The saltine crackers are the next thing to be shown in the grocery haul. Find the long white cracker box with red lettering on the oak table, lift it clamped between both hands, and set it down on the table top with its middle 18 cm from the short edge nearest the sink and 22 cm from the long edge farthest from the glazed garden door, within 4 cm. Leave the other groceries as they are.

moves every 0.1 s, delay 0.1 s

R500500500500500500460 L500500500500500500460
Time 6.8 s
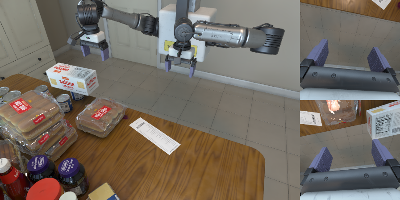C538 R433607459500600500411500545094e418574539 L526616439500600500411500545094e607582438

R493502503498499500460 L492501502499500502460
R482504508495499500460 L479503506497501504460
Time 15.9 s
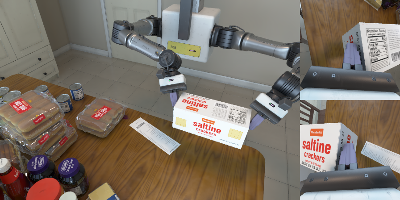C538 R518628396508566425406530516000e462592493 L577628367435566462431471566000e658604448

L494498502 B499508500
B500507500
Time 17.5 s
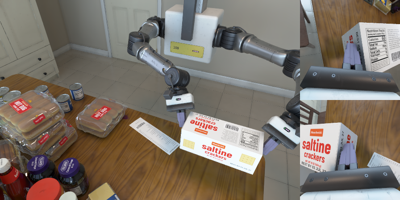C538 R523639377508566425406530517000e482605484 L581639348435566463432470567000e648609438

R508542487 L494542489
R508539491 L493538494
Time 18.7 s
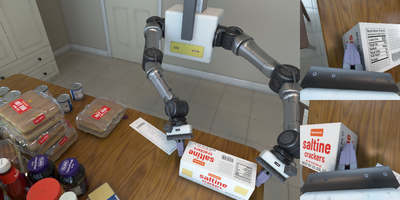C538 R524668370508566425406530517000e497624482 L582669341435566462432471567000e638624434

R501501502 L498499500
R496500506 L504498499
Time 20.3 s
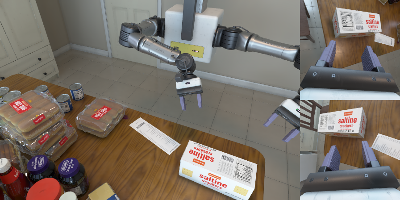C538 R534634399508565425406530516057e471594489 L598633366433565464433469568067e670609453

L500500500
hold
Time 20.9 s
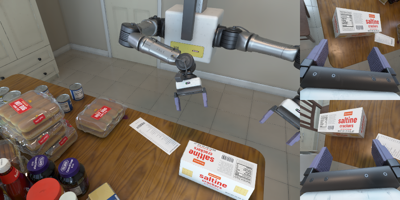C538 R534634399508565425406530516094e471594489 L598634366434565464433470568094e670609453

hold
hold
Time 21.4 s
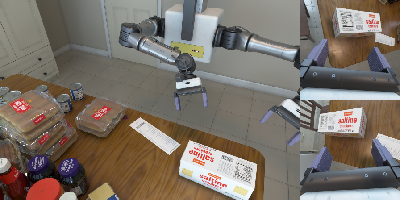C538 R534634399508565425406530516094e471594489 L598634366434565464433470568094e670609453

done
